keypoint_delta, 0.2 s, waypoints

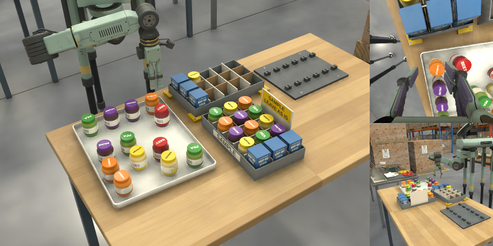R -149 875 1334, 0 100 0, 33 0 -94, 60. Base. Camera 1009, -3 63 78, 100 4 0

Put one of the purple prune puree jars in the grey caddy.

R458505468499500499500500500 B500500500
